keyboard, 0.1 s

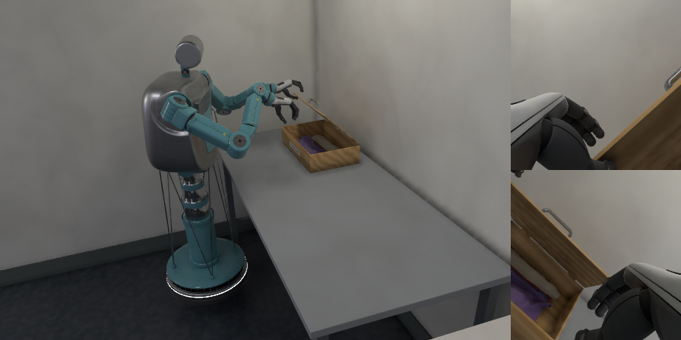R 103 671 1873, 26 96 7, 92 -27 27, 30, tips 15 24 125, 21 69 125, 4 69 126. L 184 670 2263, 72 66 20, -64 75 -17, 32, tips 15 -23 124, 21 -71 125, 4 -71 125. Base. Camera 963, -4 44 90, 100 8 0

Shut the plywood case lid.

R> w3 L> a1 f1 x2
